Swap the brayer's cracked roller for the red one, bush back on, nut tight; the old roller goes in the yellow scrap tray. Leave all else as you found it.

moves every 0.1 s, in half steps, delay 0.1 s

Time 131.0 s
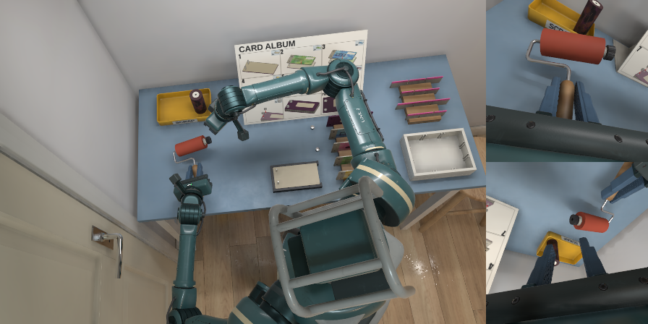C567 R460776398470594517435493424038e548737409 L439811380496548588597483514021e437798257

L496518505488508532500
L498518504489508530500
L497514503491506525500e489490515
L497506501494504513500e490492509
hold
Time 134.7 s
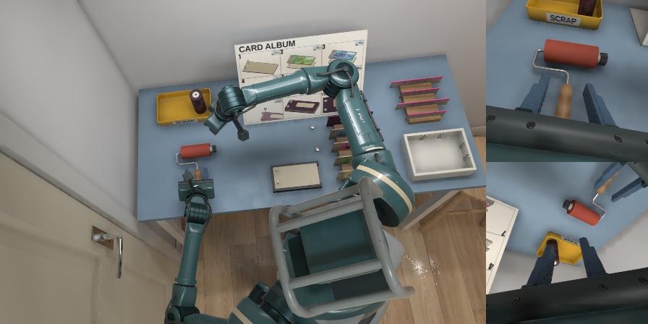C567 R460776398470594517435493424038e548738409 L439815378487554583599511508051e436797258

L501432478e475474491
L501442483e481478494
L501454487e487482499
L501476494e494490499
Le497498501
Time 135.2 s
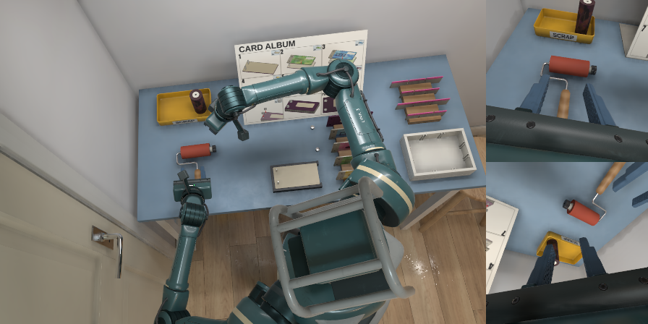C567 R460776398470594517435493424038e548737409 L439800373487554584599511508051e431791256

hold
R500500500
hold
L500500500
hold
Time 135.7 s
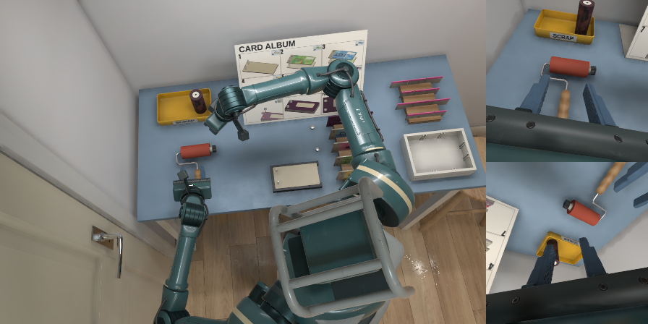C567 R461776398470594517435493424038e548738409 L439800373487554583599511508051e430791256

hold
hold
hold
hold
hold
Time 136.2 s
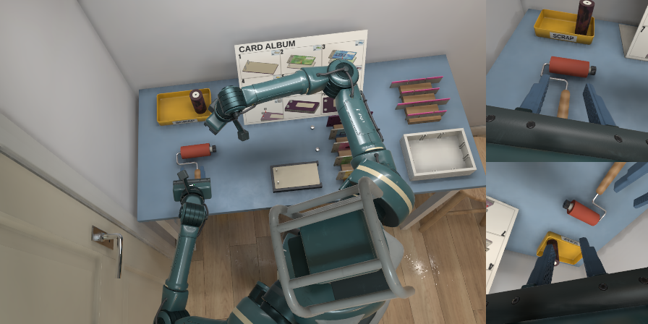C567 R461776398470594517435493424038e548738409 L439800373487554583599511508051e430791256

done
